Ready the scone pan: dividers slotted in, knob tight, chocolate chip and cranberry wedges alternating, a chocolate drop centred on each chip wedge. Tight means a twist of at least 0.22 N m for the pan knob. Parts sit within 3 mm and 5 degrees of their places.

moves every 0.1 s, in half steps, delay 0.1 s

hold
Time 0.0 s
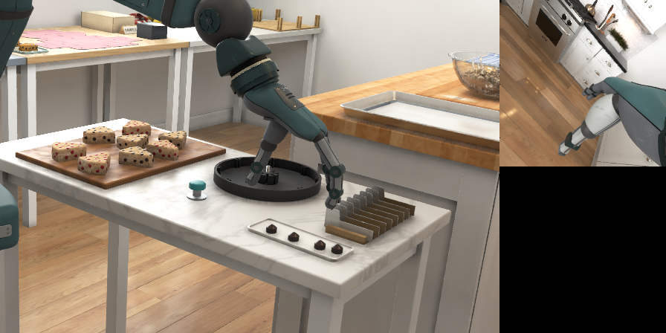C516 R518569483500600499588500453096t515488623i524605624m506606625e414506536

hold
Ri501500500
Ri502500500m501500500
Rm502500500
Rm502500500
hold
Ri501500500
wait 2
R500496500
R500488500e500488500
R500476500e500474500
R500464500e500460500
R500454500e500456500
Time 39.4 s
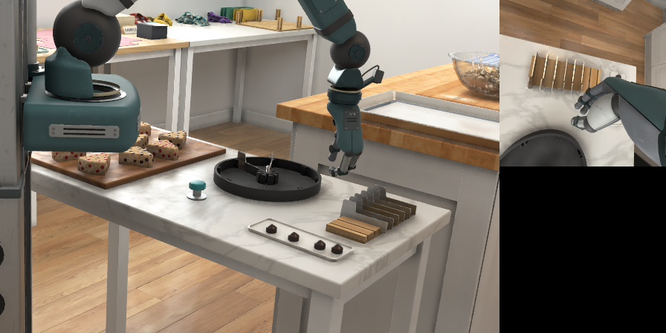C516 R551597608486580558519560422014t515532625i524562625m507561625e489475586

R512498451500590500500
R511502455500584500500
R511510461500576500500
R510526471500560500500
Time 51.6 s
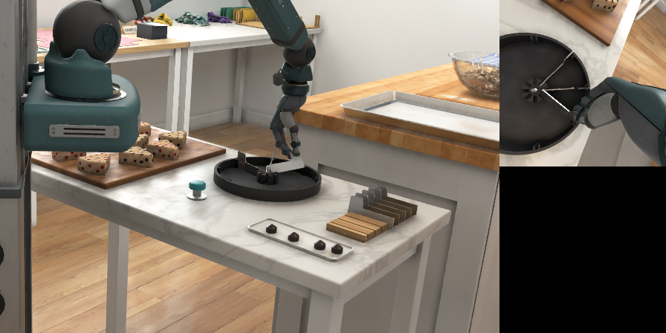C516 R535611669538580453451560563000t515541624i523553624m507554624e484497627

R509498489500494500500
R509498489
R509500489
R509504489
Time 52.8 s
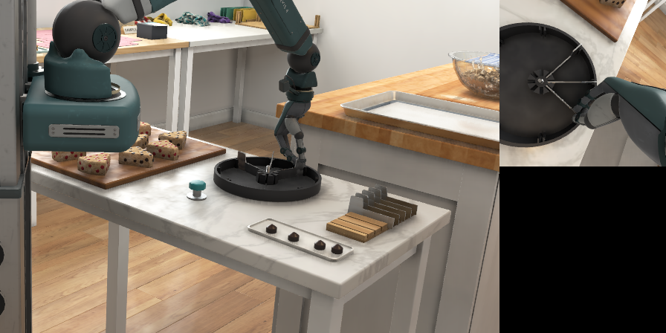C516 R538613666539580454449560561001t515538625i523553624m506555624e486498626

R502498498t500502499i500499500m500499500
R502492496t500498500i500502500m500501500
R502482496500502500500t500496500i500504500m500503500
R502460496500508500500t500494499i500506499m500506499
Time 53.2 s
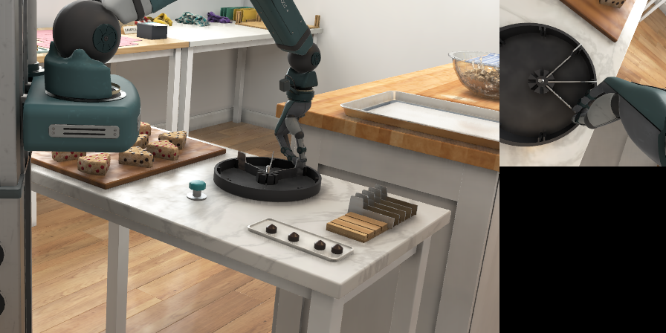C516 R538613665539580454449560561003t515537625i523554625m507556625e486498625

R504442494500518500500i500506500m500505500
R509446485500538500500t500497500i501504501m500503501
R516462475500556500500t500499500m500501501
R521482467500572500500
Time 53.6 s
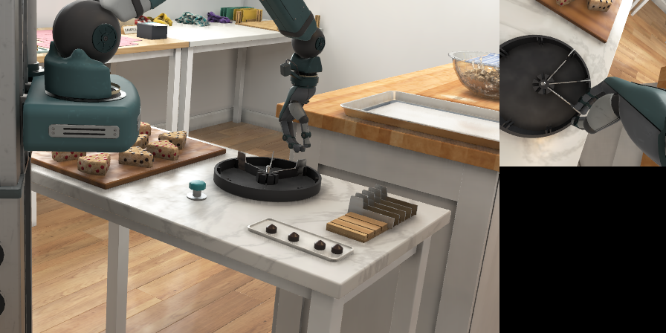C516 R539603663532580449458560568014t515531624i523561625m507561624e485493622

R525490464500582500500t500501500
R525496460500588500500
R527496456500590500500
R526496454500590500500
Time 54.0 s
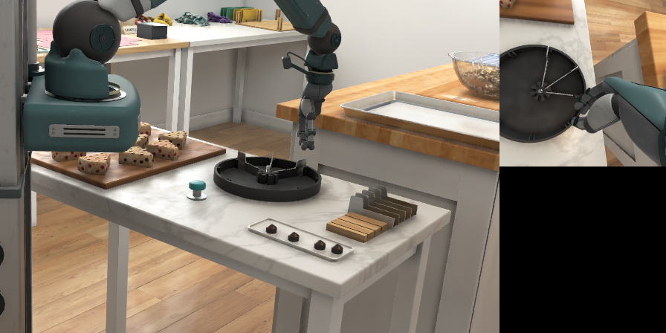C516 R542600656500580440500560580014t515532625i524561625m507561625e488492618

R526496454500588500500
R524498454500588500500
R524498452500590500500
R522496450500590500500
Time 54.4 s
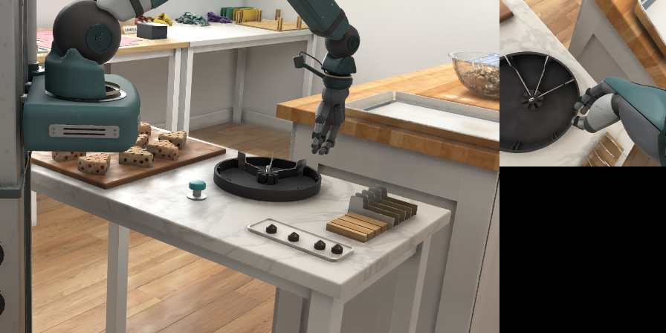C516 R546600647464580452547560564014t515532625i524561625m507561625e492491611

R520496449500588500500
R518496449500588500500
R518496449500588500500
R516496449500588500500
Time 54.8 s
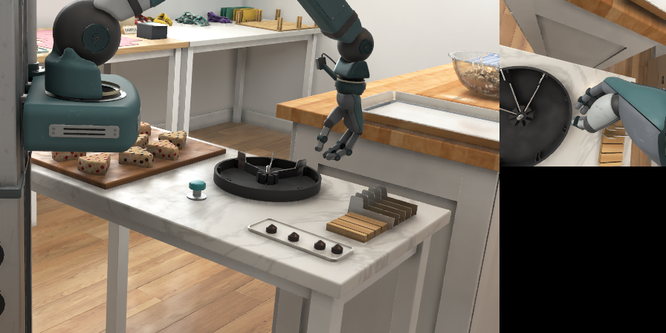C516 R549599638442580482576560523014t515532625i524561625m507561625e494488604

R514496449500588500500
R512496449500590500500
R512496449500590500500
R512498449500588500500
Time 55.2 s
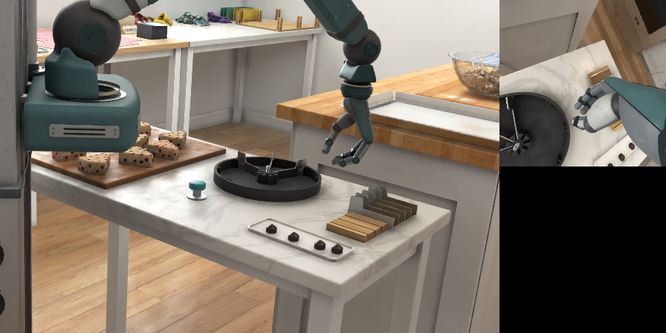C516 R552598629443580520575560474014t515532625i524561625m507561625e494484597

R510496449500588500500
R508496448500588500500
R508496450500588500500
R508498452500590500500
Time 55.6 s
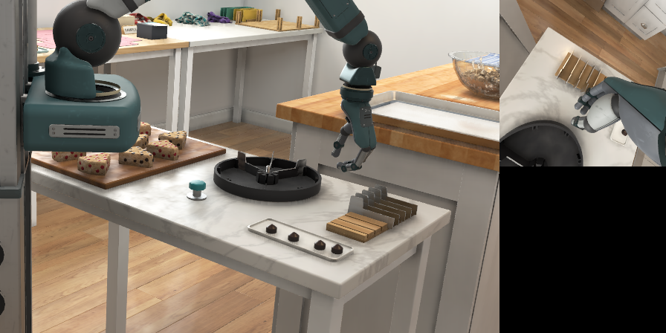C516 R555597619466580550545560434014t515532625i524561625m507561625e493480590

R508496452500590500500
R506496454500588500500
R505496456500586500500
R507502460500582500500
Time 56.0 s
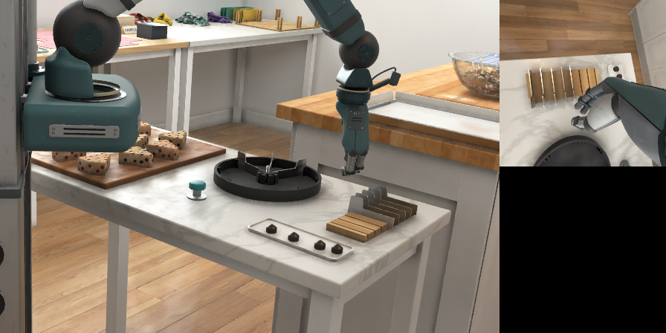C516 R558597610502580560497560420014t515532625i524561625m507561625e491477586

R507512464500574502500
R506528472500558502500
R504538480500540500500
R503528490500520500500
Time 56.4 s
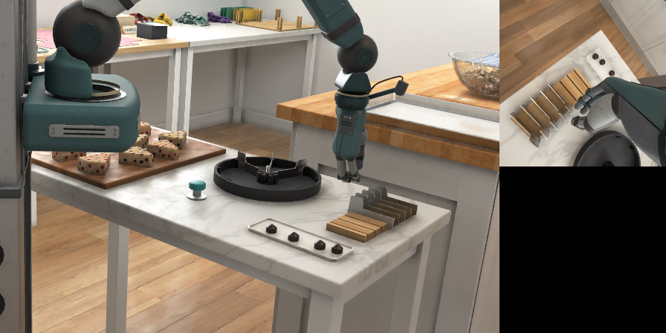C516 R561599602532580551458560432014t515532625i524561625m507561625e492477584

R500510498
hold
hold
hold
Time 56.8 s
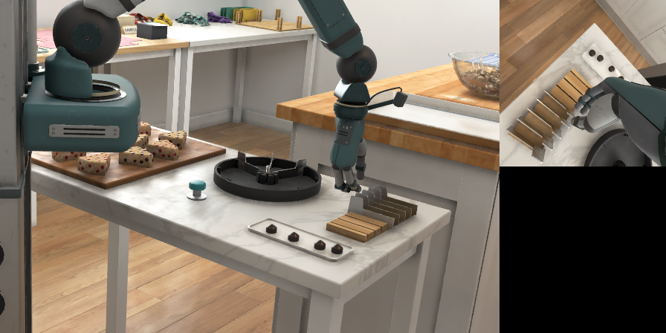C516 R561603601536580548452560436014t515532625i524561625m507561625e494479584

hold
R506516506500502500500
R509532513
R509538513
R504534506
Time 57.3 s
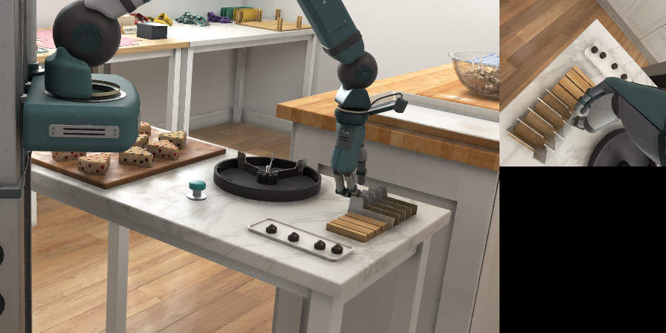C516 R562607602536580548451560436014t515532625i524561625m507561625e496482585

R500532502
R500528500
R500518500
R500506498
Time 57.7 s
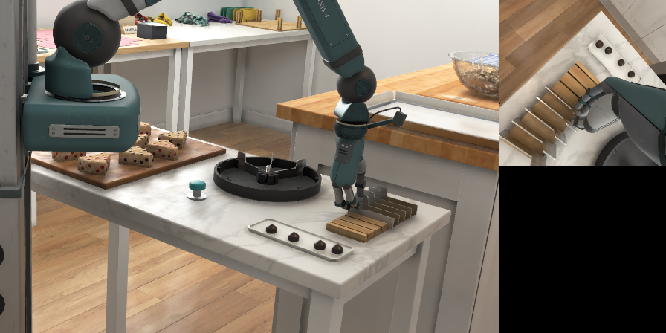C516 R563613603536580548451560436014t515532625i524561625m507561625e499486586

hold
hold
Rt500506500i500495500m500495500
hold
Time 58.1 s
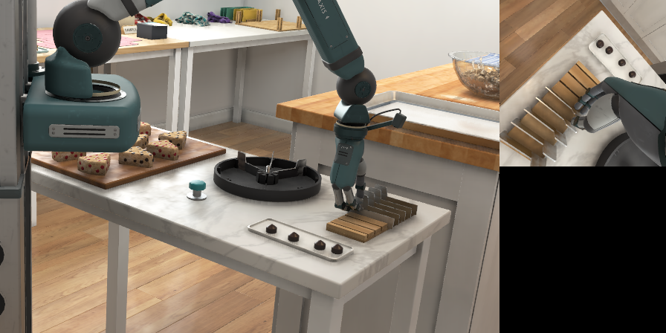C516 R563613603536580548451560436014t515532625i524561625m507561625e499486586

Rt500506500i500494500
Rt500506500i500494500m500495500
Rt500503499i499498500m500499500
Rt501507497i499497498m499498498
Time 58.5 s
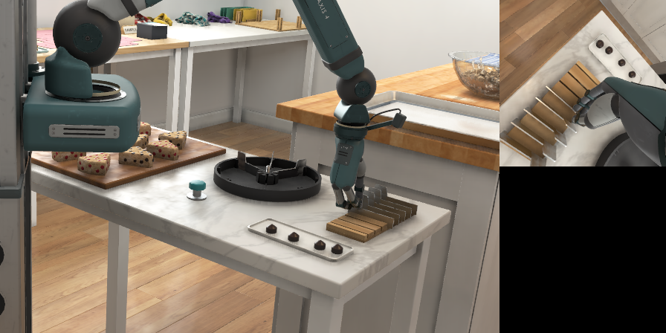C516 R563613603536580548451560436005t515537626i525556626m507556626e499486586

R500502502500502498500t501510496i498497498m499497498
R498502502503500488500t501509497
R494500504506500478500t501507498
R496494504503500482500
